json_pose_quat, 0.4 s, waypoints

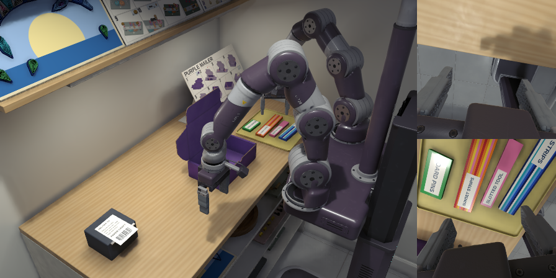R 412 -323 124, 0 0 -100, -85 -53 0, 94. L 287 323 176, 1 0 -100, 1 -100 0, 94. Base. Camera -198 1006 962, 49 -67 -56, -82 -57 -3
{"right": {"position": [0.412, -0.323, 0.124], "rotation": [0.002, -0.875, 0.485, 0.001], "gripper": 0.094}, "left": {"position": [0.287, 0.323, 0.176], "rotation": [0.002, -1.000, -0.003, -0.003], "gripper": 0.094}, "base": [0.000, 0.000, 0.000]}

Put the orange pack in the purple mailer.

{"right": {"position": [0.452, -0.323, 0.107], "rotation": [0.000, -0.719, 0.695, -0.004]}}
